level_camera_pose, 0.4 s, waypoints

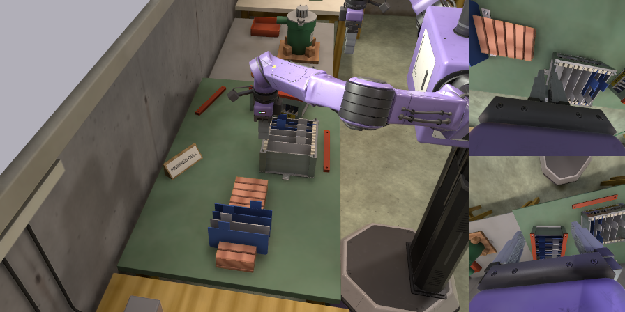R 368 652 1294, 0 100 0, -21 0 -98, 94. L 69 761 956, 0 100 1, 18 -1 98, 13. Base. Camera 944, -1 66 75, 100 2 0
R592663574500600500479500402094 L517690489500600501518499598013 B500500500

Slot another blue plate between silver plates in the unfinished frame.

L499690449500600500518500598013
